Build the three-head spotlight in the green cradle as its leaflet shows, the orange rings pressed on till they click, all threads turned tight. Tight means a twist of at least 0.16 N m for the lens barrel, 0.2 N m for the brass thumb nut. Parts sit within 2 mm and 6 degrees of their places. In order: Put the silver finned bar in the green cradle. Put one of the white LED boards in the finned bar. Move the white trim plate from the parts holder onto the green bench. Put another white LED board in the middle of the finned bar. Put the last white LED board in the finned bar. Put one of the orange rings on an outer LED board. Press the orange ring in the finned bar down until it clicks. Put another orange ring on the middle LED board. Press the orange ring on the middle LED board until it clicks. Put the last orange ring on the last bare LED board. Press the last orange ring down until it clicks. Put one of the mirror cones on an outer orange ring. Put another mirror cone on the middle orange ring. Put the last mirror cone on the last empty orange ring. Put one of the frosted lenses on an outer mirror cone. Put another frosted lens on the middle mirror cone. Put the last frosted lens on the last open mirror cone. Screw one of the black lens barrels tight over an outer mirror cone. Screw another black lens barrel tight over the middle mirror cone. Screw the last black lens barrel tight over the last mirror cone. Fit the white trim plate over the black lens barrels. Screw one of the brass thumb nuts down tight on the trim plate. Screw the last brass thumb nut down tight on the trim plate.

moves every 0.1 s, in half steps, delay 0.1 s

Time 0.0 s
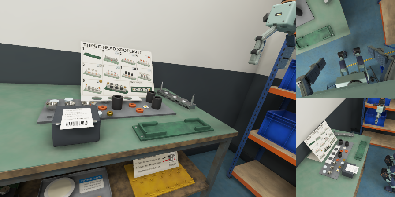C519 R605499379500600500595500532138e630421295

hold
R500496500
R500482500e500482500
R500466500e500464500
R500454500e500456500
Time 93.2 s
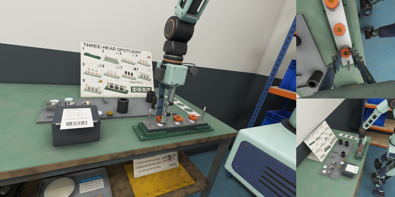C519 R522554370500600500543500410034e545411326

R500510500
R500500500
hold
hold
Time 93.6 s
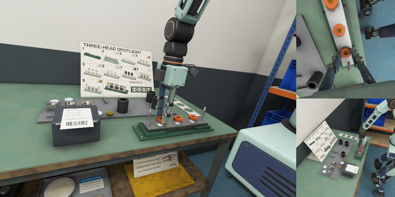C519 R522555370501600501542501409034e544412327

hold
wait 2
R500500500500500500512
hold
hold
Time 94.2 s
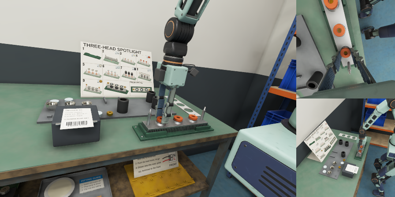C519 R522555370501600501542500409036e544412327

hold
hold
hold
R500488500499500501500
R499478501499500501463
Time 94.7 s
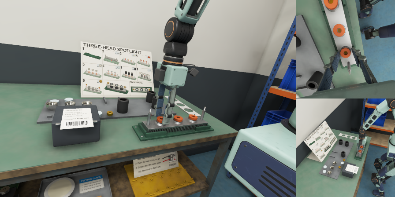C519 R522555370501600501542500409046e544412327

R500482500
hold
hold
hold
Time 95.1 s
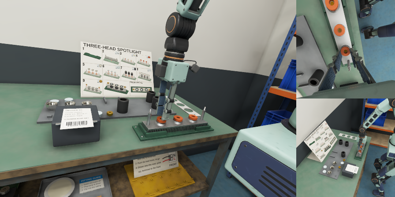C519 R522552370500600500542500409025e547410325

hold
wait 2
R500502500
R500508500
R500512500
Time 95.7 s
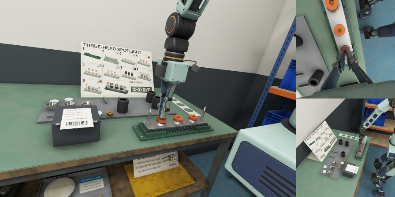C519 R522552370500600500542500409008e546410325

R500512500
R500510500
R500512500
R500516500
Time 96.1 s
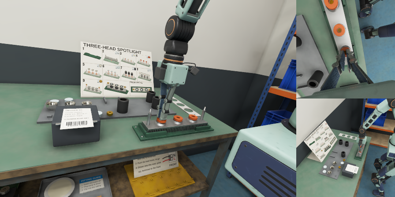C519 R522554370500600500542500409008e545411326

R500522500
R500524500499500499500
R499502501500500500500
R500502500500500500500
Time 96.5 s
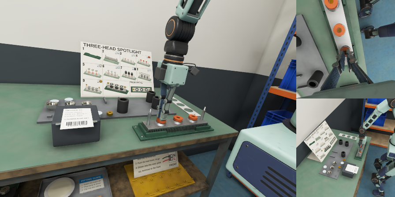C519 R522554370500600500542500409008e545411327

R500502500
hold
hold
hold
R501476499499500499500
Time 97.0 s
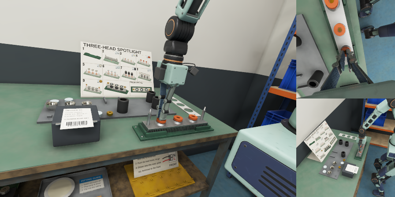C519 R522554370500600500542500409008e545411327

R497450500499500499504
R476436509
R448438520500500500511
R414462533
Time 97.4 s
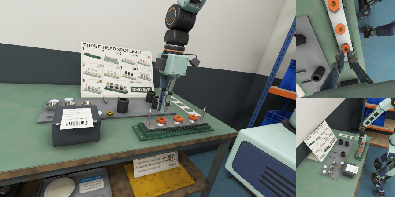C519 R520545371500600500542500409012e549408322

R388488540499500499512
R378502544
R376504545500498500512
R379502545
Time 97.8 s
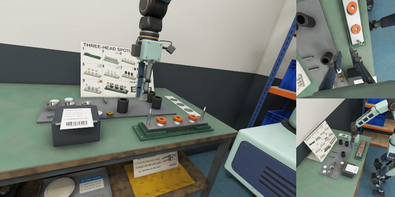C519 R497540379501600499542498409030e538415325

R376502545501500501512
R380502544
R386502541503500503506
R412502534
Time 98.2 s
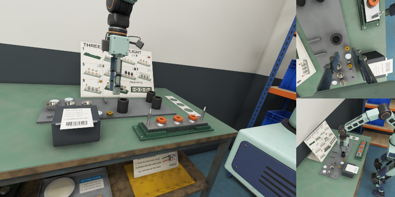C519 R471540388502600499543498410047e523430332

R441502521
R470500511
hold
hold
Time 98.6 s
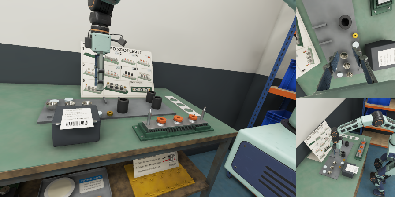C519 R457540393501600500543499410051e516442336

hold
R499500501
B501504500
B502511500
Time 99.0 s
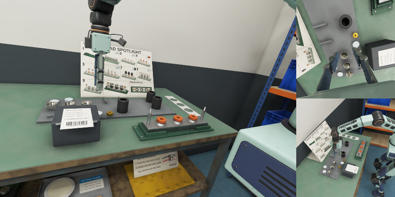C519 R457540393501600500543500410051e517441336

B503519500
B505525500
B506529500
B506531500
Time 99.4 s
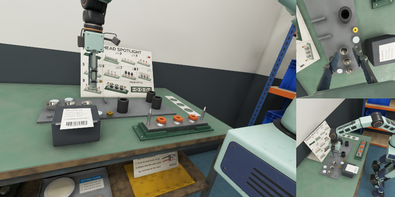C519 R449540391500600500543500410051e509441334

B506531500
B505529500
B504524500
B503519500
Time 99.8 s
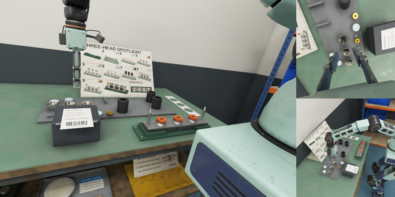C519 R437540388501600500543500410051e496441331

B502511500
hold
hold
hold
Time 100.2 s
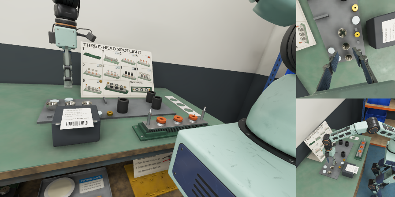C519 R430540386501600500543500410051e491442329

hold
hold
hold
R500514500
R499530501
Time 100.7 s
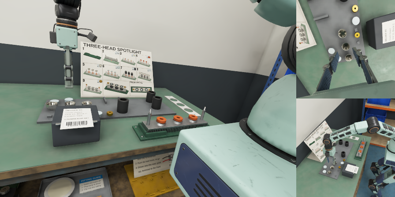C519 R431540386500600500543500410051e491441329

R500544503
R500550503
R500544503501500501500
R500532500
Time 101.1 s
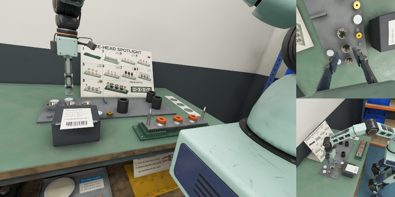C519 R431547387501600500543499410051e489445331

R500516500
hold
hold
hold
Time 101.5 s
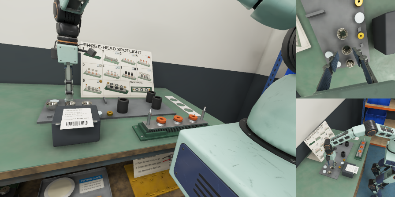C519 R431553387500600500543500410051e488447331

R502514496
R503528492
R502534493
R501530499
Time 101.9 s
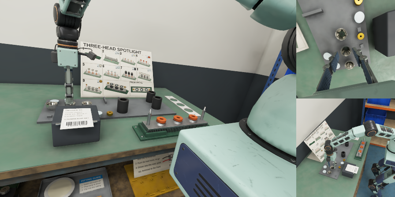C519 R431556386500600500543500410051e488448331

R503520500
hold
hold
R497498500500500500481
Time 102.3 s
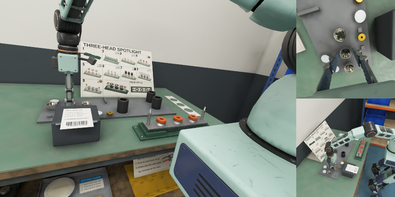C519 R431561386500600500543500410051e487450332

hold
R500500500
hold
hold
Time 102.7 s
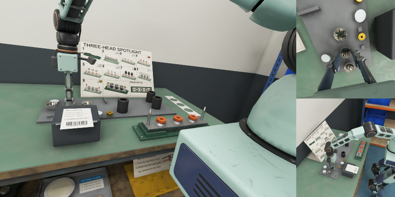C519 R431560386500600500543500410038e487450331

hold
R500476500
R500448500
R500420500
R506406500
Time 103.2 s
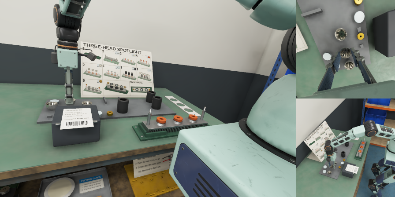C519 R431557386500600500543500410038e488447331

R527408500
R555422498
R588454498
R613486500
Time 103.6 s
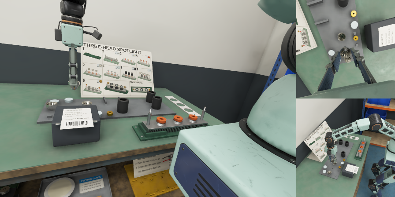C519 R435538386500600501543501410038e495434327

R625500500
R625500497
R625500497499500499500
R628500498
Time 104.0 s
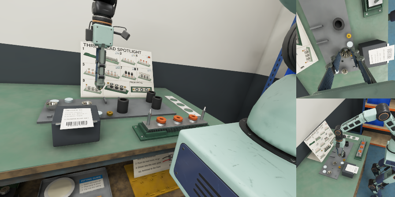C519 R460534386499600501543501410038e509420324

R625500497
R622500497
R626500499
R626500499
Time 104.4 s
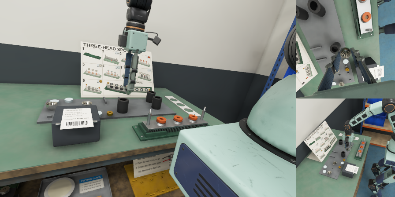C519 R487534385499600500543501410038e523411323

R623500499
R623500499
R625500497
R623500499
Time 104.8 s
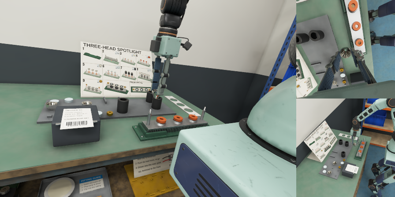C519 R518534386499600500543501410038e535405322

R622500497
R620504499
R602522499
R575540499
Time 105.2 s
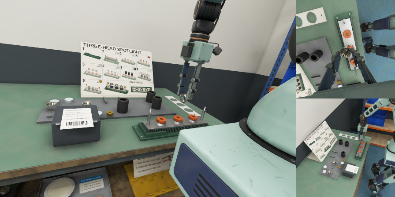C519 R546534386499600501543501410038e545403322

R541548501
R514544501
R501528499
hold
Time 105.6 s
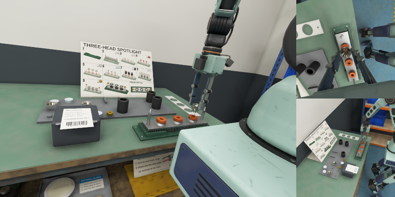C519 R557544386500600500543500410038e545406331

hold
hold
hold
R501504501
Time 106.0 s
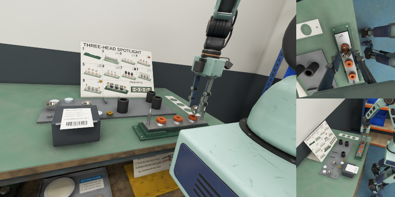C519 R556545385500600500543500410038e545406331

R501510504
R501512504
R500510503
R500510500
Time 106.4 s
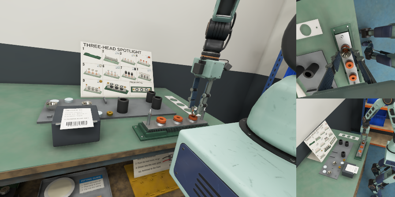C519 R557547386500600500543500410038e545407333

R500512500
R500512500
R500510500
R500500500
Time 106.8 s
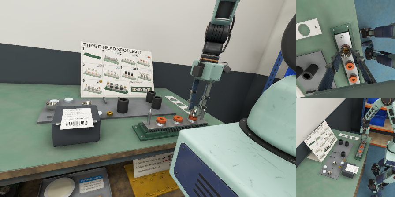C519 R557549386500600500543500410038e544408335

hold
hold
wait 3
R500500500500500500510
R500500500500500500509
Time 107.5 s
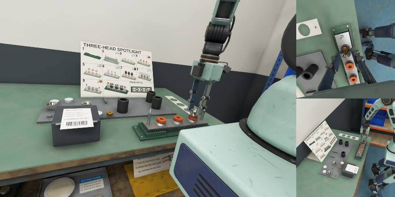C519 R557549386500600500543500410038e544408335

hold
hold
hold
hold
R500476500
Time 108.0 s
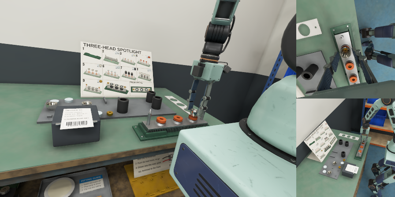C519 R557549386500600500543500410047e544408335

R493454501
R463452498500496500500
R428466498500490500500
R398482498500484500500
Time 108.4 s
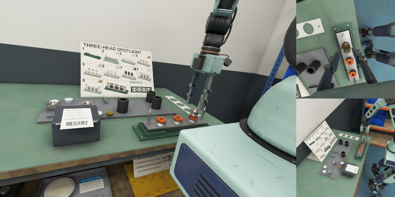C519 R555543386500600501543501410047e545405329

R383494496500482500500
R376500497500482500500
R376500497499484501500
R377500496499482501500
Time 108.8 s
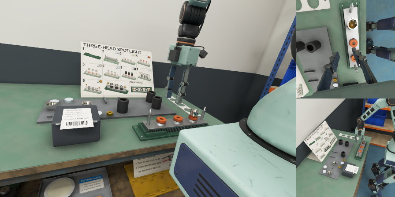C519 R529539385500600501555501416047e538406325

R376500497500482500500
R376502494500482500500
R376502497500482503500
R376500497500482503500
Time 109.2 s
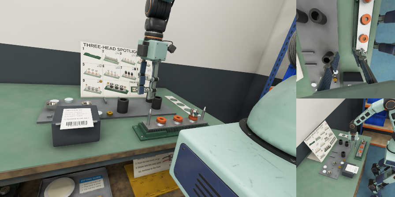C519 R501539384501600500566499425047e527410325

R374500495500482503503
R374500495501482501500
R376500497501482501500
R376500497500482503500
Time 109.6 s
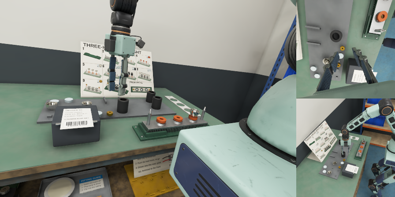C519 R473539382501600500575500434050e514416326

R376500497500482503500
R376502497501482501500
R374502495501482501500
R374504495500482503500
